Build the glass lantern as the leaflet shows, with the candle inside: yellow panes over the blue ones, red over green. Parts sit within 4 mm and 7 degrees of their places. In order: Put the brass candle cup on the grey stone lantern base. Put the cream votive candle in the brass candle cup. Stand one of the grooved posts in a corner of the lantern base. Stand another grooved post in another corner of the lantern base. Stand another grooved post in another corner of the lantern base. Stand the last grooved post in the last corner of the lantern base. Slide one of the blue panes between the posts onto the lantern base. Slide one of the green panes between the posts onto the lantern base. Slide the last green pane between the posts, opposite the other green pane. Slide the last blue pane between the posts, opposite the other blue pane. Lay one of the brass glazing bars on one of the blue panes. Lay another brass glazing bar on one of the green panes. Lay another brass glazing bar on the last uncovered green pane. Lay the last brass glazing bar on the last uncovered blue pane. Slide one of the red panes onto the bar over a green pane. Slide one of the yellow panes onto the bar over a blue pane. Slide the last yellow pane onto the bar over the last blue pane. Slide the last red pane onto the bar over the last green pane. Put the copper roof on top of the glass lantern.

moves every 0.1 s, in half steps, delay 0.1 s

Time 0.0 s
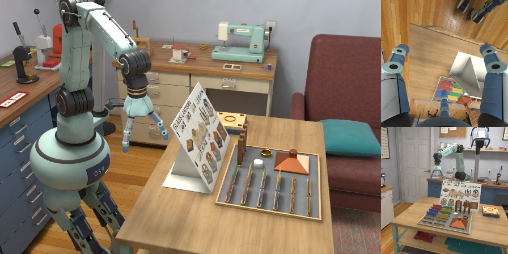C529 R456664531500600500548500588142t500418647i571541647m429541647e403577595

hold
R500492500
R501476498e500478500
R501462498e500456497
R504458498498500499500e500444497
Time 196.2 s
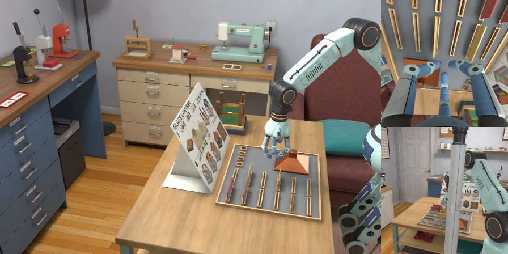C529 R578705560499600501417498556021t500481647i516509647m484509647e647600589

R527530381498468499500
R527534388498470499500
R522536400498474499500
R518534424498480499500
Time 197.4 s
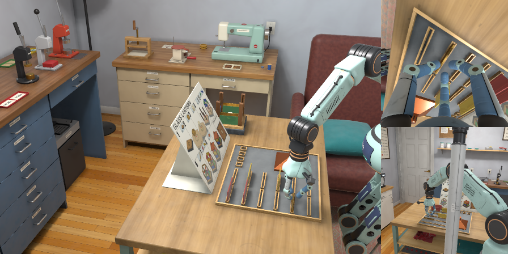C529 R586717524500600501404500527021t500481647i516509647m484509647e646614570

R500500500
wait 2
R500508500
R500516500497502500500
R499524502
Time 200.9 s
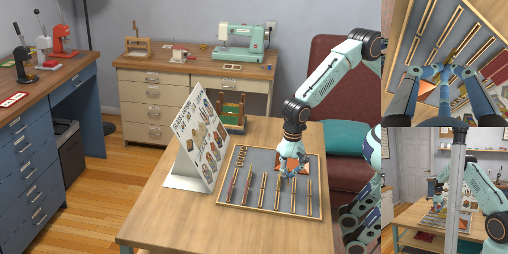C529 R583707547500600499402500520001t500489645i504504645m493504644e648600586

R493484566502494501500
R493490546
R494494526501498498500
R498498512
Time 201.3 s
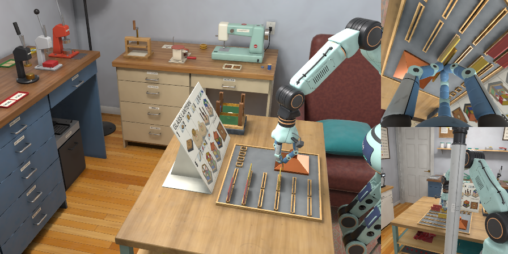C529 R582704560500600499401500517001t500489645i504504645m493504644e649597591

hold
hold
R500500500
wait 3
B499502499
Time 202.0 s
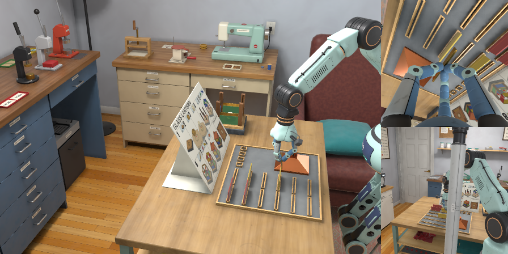C529 R581704561500600500401500516001t500489645i504504645m493504644e649597592

B498504497
B497505496
B497506496
B497508495
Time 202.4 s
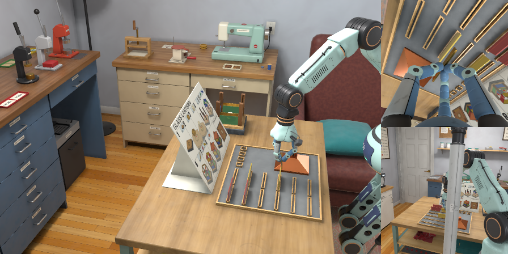C529 R582704560500600500401500517001t500489645i504504645m493504644e649597590

B496509494
B495510493
B494512492
B494513491
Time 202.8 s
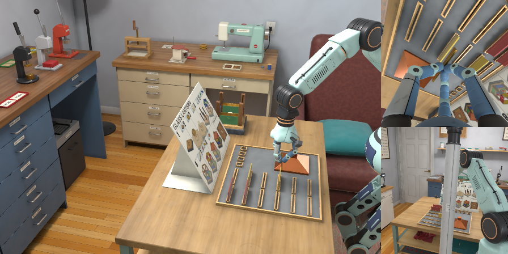C529 R581704558500600500402500519001t500489645i504504645m493504644e650597587

B494514490
B493516489
B492517488
B491518488
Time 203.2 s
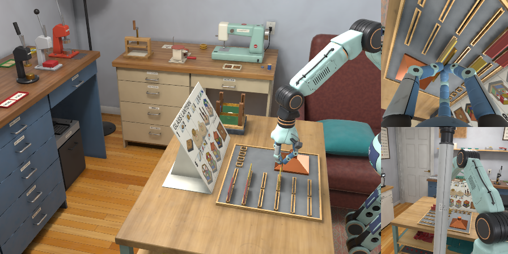C529 R581704556500600500402500522001t500489645i504504645m493504644e650597581

B491520487
B491521486
B490522485
B489523484
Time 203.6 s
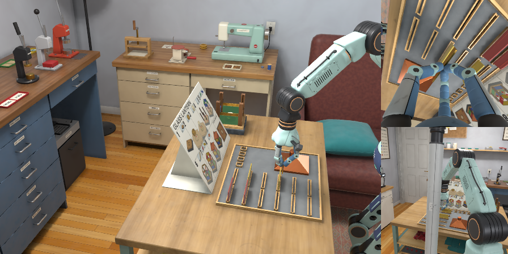C529 R581704552500600500403500526001t500489645i504504645m493504644e651597574

B489525483
B489525483
B488526482
B487527481
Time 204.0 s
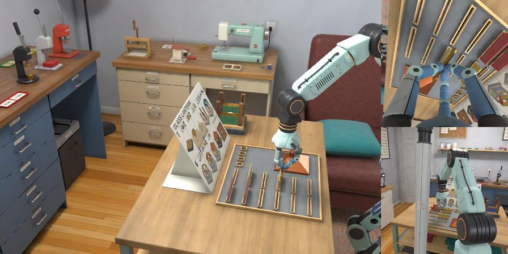C529 R580704547500600500405500531001t500489645i504504645m493504644e652597566

B487529480
B486530480
B486531479
B486532478
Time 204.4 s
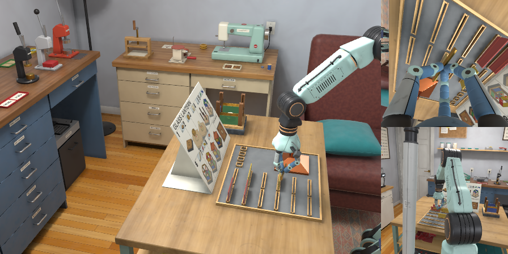C529 R579704541500600500407500537001t500489645i504504645m493504644e652597556

B485533477
B485534477
B485534477
B484535476
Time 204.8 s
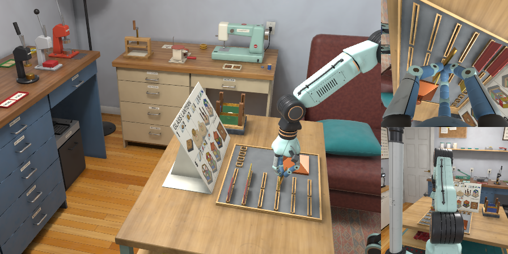C529 R578704535500600500410500543001t500489645i504504645m493504644e651597545

B484536475
B484537475
B483538475
B483539474
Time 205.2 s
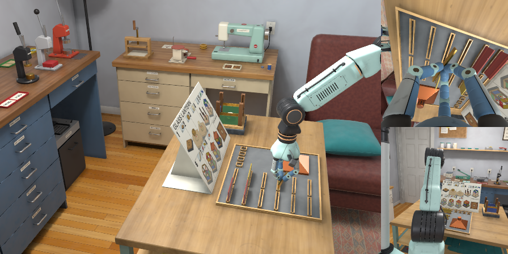C529 R576704529500600500413500549001t500489645i504504645m493504644e649597532

B483538474
B482539473
B482539473
B482541472
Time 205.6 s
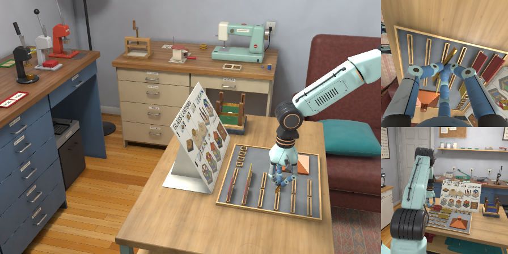C529 R573704522500600500417500556001t500489645i504504645m493504644e646597520

B482541472
B482541473
B482542472
B482542471
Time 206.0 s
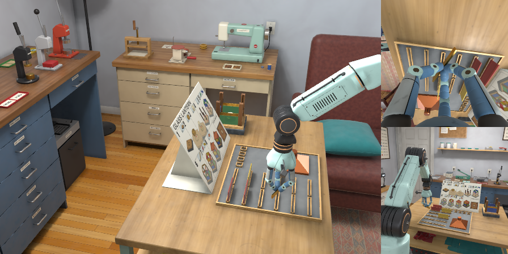C529 R569704515500600500422500563001t500489645i504504645m493504644e642597506

B481542471
B481542472
B482542472
B482541472
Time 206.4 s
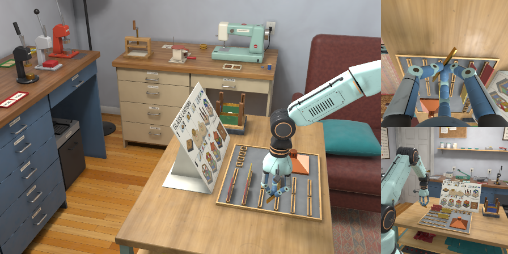C529 R565704508500600500428500569001t500489645i504504645m493504644e637597493

B481542471
B482542472
B481543471
R498500499 B481542471
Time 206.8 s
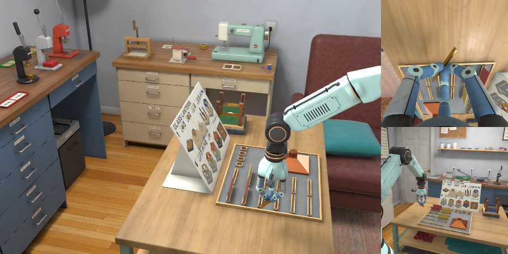C529 R560704502500600500434500575001t500489645i504504645m493504644e630597481

B482541472
B482542472
B482542472
B481541472
